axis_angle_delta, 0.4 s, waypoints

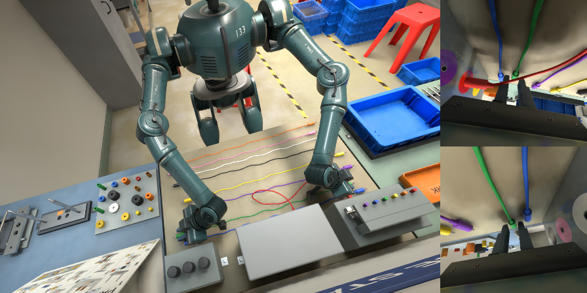R 596 -326 823, -1 -69 -72, 100 -1 0, 19. L 597 281 827, 4 69 -72, -100 5 -1, 19. Base. Camera 781 -130 1538, -57 3 -82, 25 96 -14

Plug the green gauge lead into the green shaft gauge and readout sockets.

right position: 0.0 0.0 -0.9; rotation: -0.37 0.40 0.84 0.1
left position: 0.0 0.0 -1.2; rotation: -0.19 0.97 -0.15 0.3; gripper: 1.9
base: 0.0 0.0 0.0
